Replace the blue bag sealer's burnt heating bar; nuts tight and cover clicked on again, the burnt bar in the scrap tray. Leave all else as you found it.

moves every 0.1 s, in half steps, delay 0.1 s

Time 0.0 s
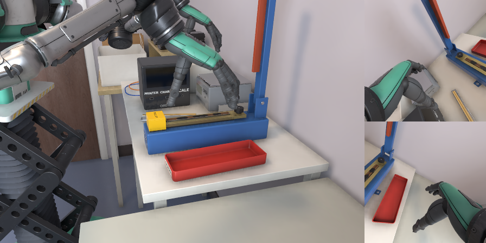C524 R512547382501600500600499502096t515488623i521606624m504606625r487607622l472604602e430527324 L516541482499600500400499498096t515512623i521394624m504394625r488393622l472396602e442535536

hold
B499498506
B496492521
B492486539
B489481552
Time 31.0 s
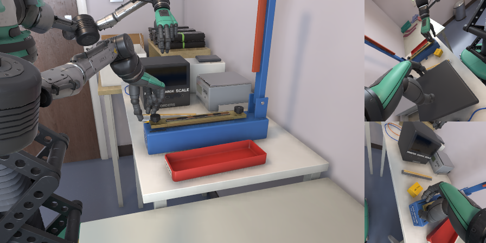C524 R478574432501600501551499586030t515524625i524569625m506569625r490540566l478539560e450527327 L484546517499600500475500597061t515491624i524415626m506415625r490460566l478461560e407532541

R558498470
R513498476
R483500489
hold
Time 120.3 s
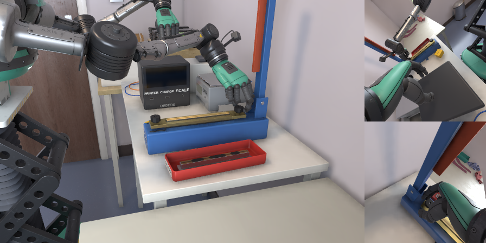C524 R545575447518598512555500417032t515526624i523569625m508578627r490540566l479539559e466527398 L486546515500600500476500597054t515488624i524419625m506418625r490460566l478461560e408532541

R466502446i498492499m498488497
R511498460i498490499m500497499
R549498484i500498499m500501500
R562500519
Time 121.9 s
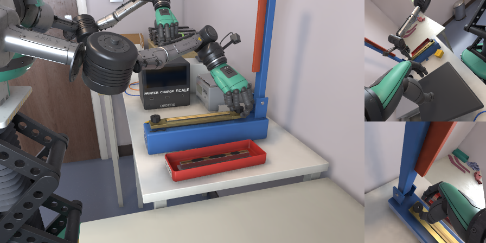C524 R545575439517598512555501417033t508521624i523568625m506569625r490540566l479539559e467529389 L485546515500600500476500597054t515488624i524419625m506418625r490460566l478461560e408532541

R485498544t507507499
R452498517t501502500
R436500485
R445502456t499499500m498490498e512532414
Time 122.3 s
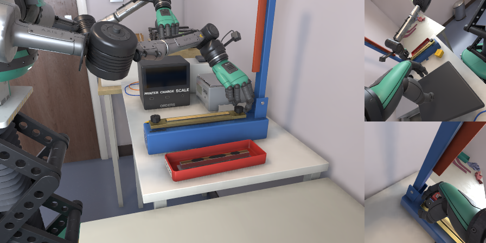C524 R545574447518598512555500417033t516525624i523569625m508579627r490540566l479539559e466527397 L486546515500600500476500597054t515488624i524419625m506418625r490460566l478461560e408532541

R464502448m499488498e508518424
R507500459i498490499m500497500
R547500481i500498500m500501500
R564500518m500502500
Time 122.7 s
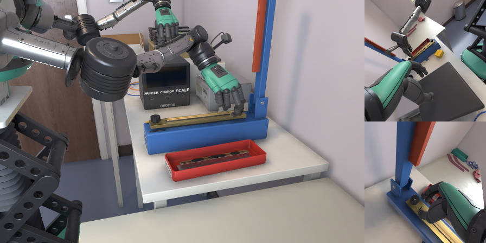C524 R540575438518598512555500417029t515524624i523568625m506568625r490540566l479539559e467531385 L485545515500600500476500597054t515488624i524419625m506418625r490460566l478461560e408532541

R554500545
R523498554t507505501i500501500
R485498544t506507500
R452498517t501502500
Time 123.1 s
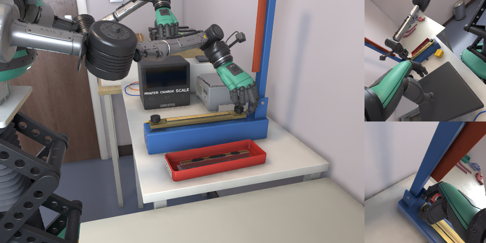C524 R548575446517598512555500416030t515524625i523569625m506569625r490540566l479539559e465526400 L485546515500600500476500597054t515488624i524419625m506418625r490460566l478461560e408532541

R441500486
R472502478m498490498
R510502484501496501500i498493499m499488498
R520498491500482500500i498491499m500493498
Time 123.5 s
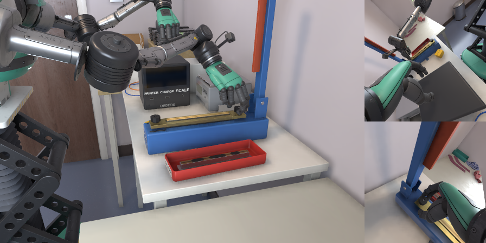C524 R542575444518598512555500417034t515525624i525576626m506572626r490540566l479539559e466530392 L486546514500600500476500597054t515488624i524419625m506418625r490460566l478461560e408532541

R511498497500466500500i499494499m500497499e511500455
R504500499500458500500i500498499
R501498499500456500500
R500498500500456500500m501500500
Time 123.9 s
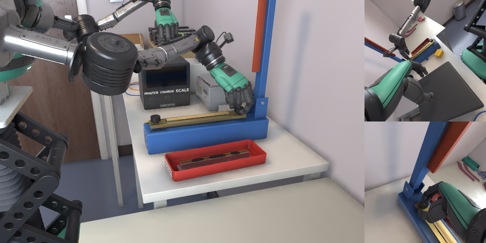C524 R544575443515598515571500430027t515525624i523568625m506567625r490540566l479539559e468530384 L485546515500600500476500597054t515488624i524419625m506418625r490460566l478461560e408532541

R500500500500458500500i500501500m500501500
R499500501501474501500i500501501m500501500
Ri500501501
hold
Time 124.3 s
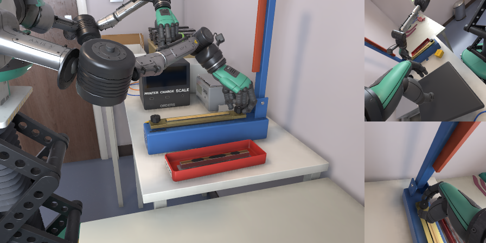C524 R544575443510598519588500452029t515525624i523568625m506568625r490540566l479539559e468532375 L485546515500600500476500597054t515488624i524419625m506418625r490460566l478461560e408532541

hold
R500500497t500505500i500494500m500501500
R500498494
Ri500494500
R500500497t500504500i500499499
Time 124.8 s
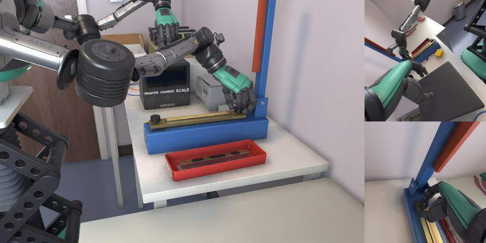C524 R544575443510598519588500452024t515528624i524566626m506569625r490540566l479539559e468532375 L485546515500600500476500597054t515488624i524419625m506418625r490460566l478461560e408532541

Rt500505499i499495499m500498500
R499500499500502500500t501518494i498489496m500492497r500500498l500500498
R499500499500512500500t503529488i498483494m500486495r500500497l501500497
R499500499500522500500t502524491i498485495m500490497
R499498499500528500500t503526489i497484494m499489496r500500497l501501497
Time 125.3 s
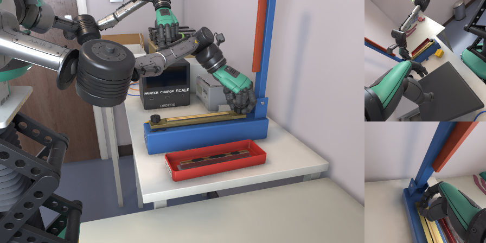C524 R544575443511598519586500450019t515532624i524564625m506567624r490540564l479539557e468532376 L485546515500600500476500597054t515488624i524419625m506418625r490460566l478461560e408532541

R499498499500530500500t502521492i497487496m499492497r500500497
R499498499499530499500t503523491i497485495m500491497l500500498
R499498499499530499500t503526489i498484494m500490496r500500497l500500498
R497498497500530500500t504529487i497482493m500488495l500500498
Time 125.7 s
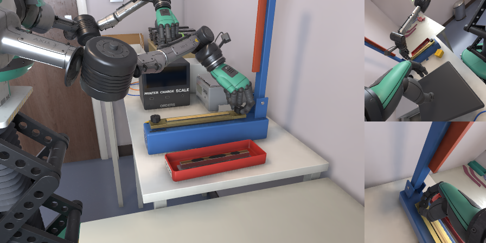C524 R544575443515598516574500433018t515532624i524564625m506566624r490540561l479540555e468531383 L485546515500600500476500597054t515488624i524419625m506418625r490460566l478461560e408532541

R497498497500528500500t504531486i497481493r500501497l500501498
R500498497500528500500l500501498
R497498497500530500500
R497498497500530500500r499501499l500501499
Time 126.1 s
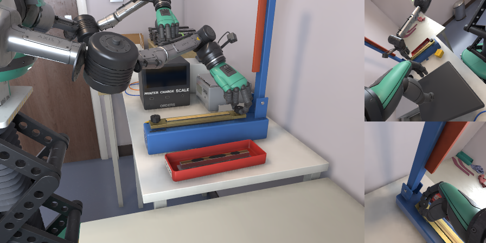C524 R544575443518598513558500419018t515532624i525563625m506566624r490541558l479541552e467530390 L485546515500600500476500597054t515488624i524419625m506418625r490460566l478461560e408532541

R500498497499528501500
R500498497499518501500
Rr500501499
R499498496
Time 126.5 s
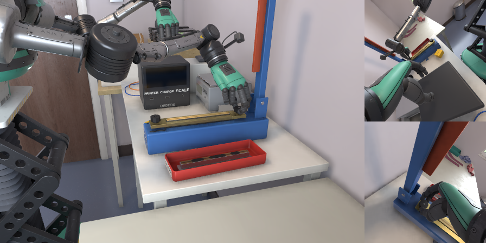C524 R544575443519598509542500409017t515532624i525563625m506566624r490541557l478541551e465527399 L485546515500600500476500597054t515488624i524419625m506418625r490460566l478461560e408532541

hold
Rt504524491i496486496m500491497
Rt501508498i499495499m500497499
R499500496t500499500i500501500m500501500
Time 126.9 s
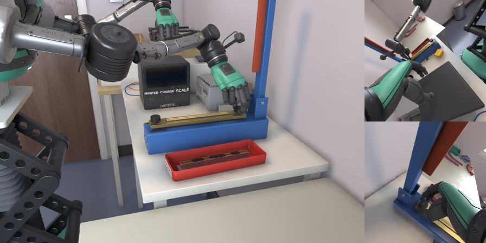C524 R544575443519598509542500409018t515532624i525563626m506566624r490542556l478542551e465527399 L485546515500600500476500597054t515488624i524419625m506418625r490460566l478461560e408532541

Rm500501500
R500498497t499499500i500502500m500502500
Rt499499500i500502500m500503500
R499496499500498500500t499498499i500504499m500503500
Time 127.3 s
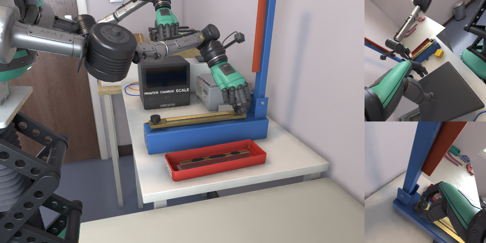C524 R544575443519598509542500409023t515528624i526565626m506567624r490542556l478542551e465527399 L485546515500600500476500597054t515488624i524419625m506418625r490460566l478461560e408532541

R499498499501490499500m500501500e508502477
R500500500501482499500i500502500m500498500
R501498499500478500500t500498500i500502500r500499502l500499501
R499500499500482500500i499501500r500499504l500499503
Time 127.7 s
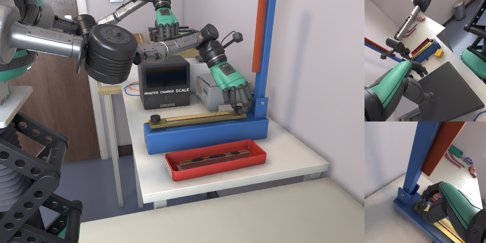C524 R544575442519598511548500412027t515526623i526569625m506569624r490542556l478542551e466528395 L485546515500600500476500597054t515488624i524419625m506418625r490460566l478461560e408532541

R500500500500490500500r500499504l500499504
R500500500500496500500t500499501m500501501r500499504
Ri499500500r500499504l500500503
Rr500500504
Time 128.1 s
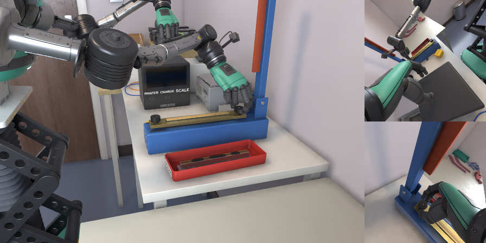C524 R544575442518598512555500417029t515525624i525570625m506568624r490541561l478540555e467529392 L485546515500600500476500597054t515488624i524419625m506418625r490460566l478461560e408532541

R499500496
R498500476r500500502l500500502
R503500463501500501500r500500502
R523500494
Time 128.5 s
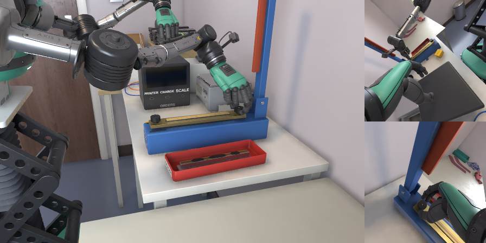C524 R544575440518598512555500417032t514522625i524570625m506569625r490540565l478540557e467530387 L485546515500600500476500597054t515488624i524419625m506418625r490460566l478461560e408532541

R540498534l501499502
R521498552t505508499
R488498547499500499500t508509499l501499501
R453500519t502502499
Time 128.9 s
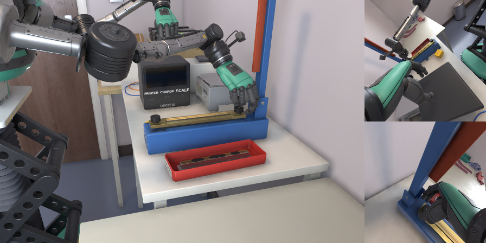C524 R548575444517598513555501417031t513523625i524570625m506569625r490540566l478539559e466526398 L485546515500600500476500597054t515488624i524419625m506418625r490460566l478461560e408532541

R436500485t500499500e511534429
R443502455m498490498
R464502448i497492499m499489497
R508498460i498490499m500497499
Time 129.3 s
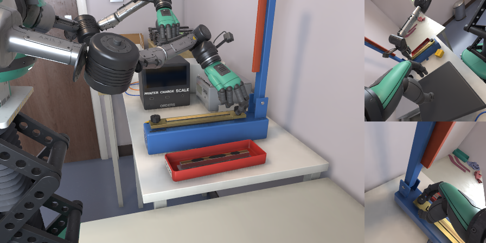C524 R539575442518598512556500417034t515525624i526577626m506571626r490540566l479539559e467531387 L486546514500600500476500597054t515488624i524419625m506418625r490460566l478461560e408533541

R548498483i499498500m500501500
R564500518
R555500546i500501500
R521498555
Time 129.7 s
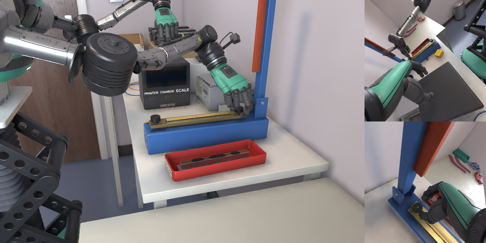C524 R545575439517598512556501417032t508521624i523568625m506569625r490540566l479539559e467530389 L485546515500600500476500597054t515488624i524419625m506418625r490460566l478461560e408532541

R486498545t511508500
R452500517t503503500
R441498486t500501500i500501500e510530436
R472502475m498490498
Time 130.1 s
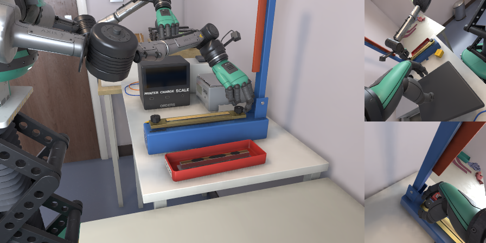C524 R543574447518598512556500417035t516525624i524571625m508580627r490540566l479539559e467529393 L486546515500600500476500597054t515488624i524419625m506418625r490460566l478461560e408532541

R507502479500498503500i498495499m498486497
R517498489499484501500i497492499m499490498
R510498496500466500500m500496499
R504500499500458500500i500498500
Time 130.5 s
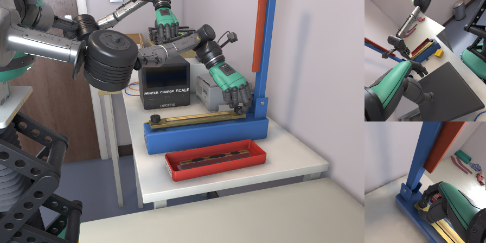C524 R543575443517598513560500420029t515525624i524570625m506568625r490540566l479539559e467530390 L485546515500600500476500597054t515488624i524419625m506418625r490460566l478461560e408532541

R503500500501456501500m501499500
R500500500501456501500i501501500m501500500
R499500499501460499500i500501500
R500498500501476499500m500501500e501498470
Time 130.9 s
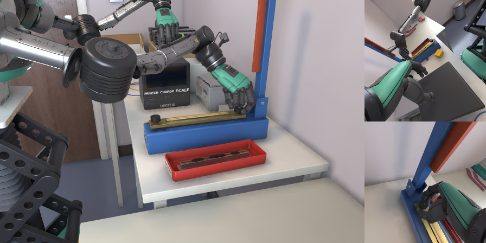C524 R544575443511598518582501443028t515525624i524568625m506567625r490540566l479539559e468532379 L485546515500600500476500597054t515488624i524419625m506418625r490460566l478461560e408532541

Rm500501500
R500500500500498500500m500501500
R500500500m500501500
hold
